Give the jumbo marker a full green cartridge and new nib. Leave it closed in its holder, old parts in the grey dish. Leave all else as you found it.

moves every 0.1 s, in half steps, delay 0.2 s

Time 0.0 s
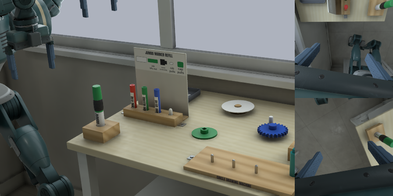C521 R410605591499600500575500566110e344561558 L456579665501600500425501434110e441541736

hold
B505499497
B518497488
B534493477
B546490469
B549489467
B544491470
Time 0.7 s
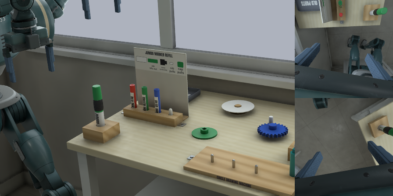C521 R412605576499600500579500561110e343561547 L462579647501600500421501439110e451541720

B532494478
B515497489
hold
hold
hold
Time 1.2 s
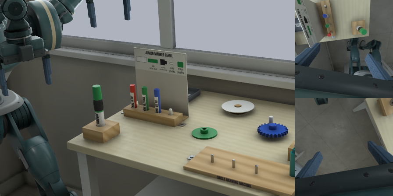C521 R412605559499600501583500556110e342561534 L467579626501600501417501444110e461541699

hold
hold
hold
R508518513510518487460 L496508495500526500460
R517536528523538472460 L493516490500556500460
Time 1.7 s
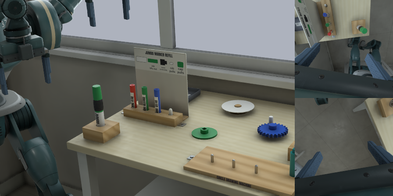C521 R412605560499600500583500556110e342561535 L467579627501600500417501444110e461541700

R523554540536554462460 L489524484500582500460
R525560546547564458460 L488526483500594500460
R527562550556566459464 L486530482500600500460
R527560550562564461500 L486530482500602500460
R526560552569560464500 L486530482500604500500
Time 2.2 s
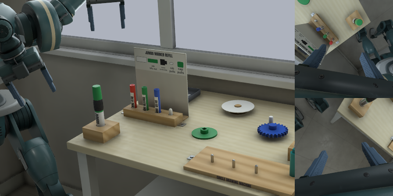C521 R418618570536590525592462505074e329577527 L464585623501600500401501512073e466546697

R524558551574554468500e441606496 L487528480500604500500
R524558551582548471500e447614508 L487528480499604502500
R523558550586540475500e454626521 L487530480499604502500
R521556548588532476500e464630535 L486530482500604500500
R522552547586526479500e476634552 L486530482500604500500
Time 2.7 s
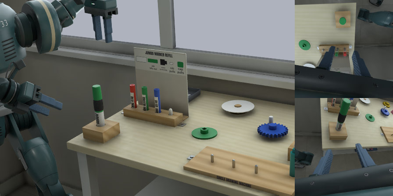C521 R425633583573548548567463435056e315606527 L461593618500600500452500588042e471549692

R532548544569518484500 L487528480497604500500
R543544542551510488500 L488530483497602500500
R548532539530506493500 L486530482500604500500
R543524532 L487530480500604500500
R528512519 L487530480500604500500
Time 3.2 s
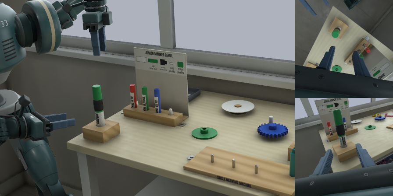C521 R434645595585509552553499415056e315638544 L457601613500600500543500590042e474551686

R510506507500500500500 L486530482497604500500e512514477
L486528482497602500500e512516477
L486526482499600502500e511512476
R500500500 L489524484500588500500
L491520486498570499500
